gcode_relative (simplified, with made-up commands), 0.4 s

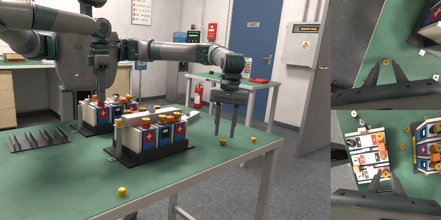R 441 -30 147, 0 1 -100, 100 -9 0, 35. L 736 355 51, 0 0 -100, -71 -70 0, 44. Base. Camera 1440 -287 378, -85 46 -26, 47 88 5

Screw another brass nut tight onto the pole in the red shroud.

T1 G91 G1 X0.3 Y-0.4 Z0.5 A-0.1 B0.0 C-16.3 S2.0
